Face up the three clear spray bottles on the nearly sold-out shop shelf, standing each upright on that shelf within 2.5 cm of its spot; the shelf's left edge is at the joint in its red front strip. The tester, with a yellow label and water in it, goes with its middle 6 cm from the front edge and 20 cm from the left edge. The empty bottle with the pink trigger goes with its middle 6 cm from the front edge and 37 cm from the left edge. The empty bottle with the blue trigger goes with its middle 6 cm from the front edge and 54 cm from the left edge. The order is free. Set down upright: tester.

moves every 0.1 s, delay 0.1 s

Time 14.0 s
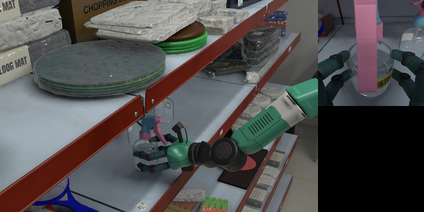C526 R485653484416526548550500587063t518460647i518538646m482539647r482459647e601596460

R522506499
R516508499
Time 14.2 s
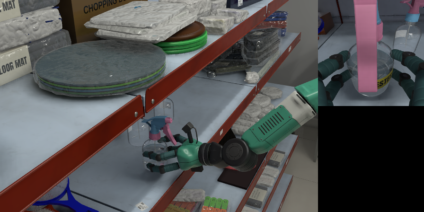C526 R491653483416526548550500587063t518460647i518538646m482539647r482459647e606594460

R509509499
R504508499
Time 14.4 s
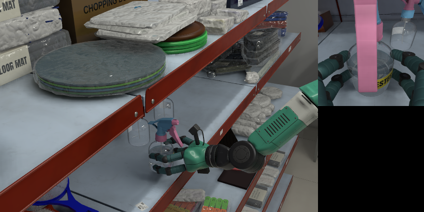C526 R495656483416526548550500587063t518460647i518538646m482539647r482459647e608594460

R502505500
hold
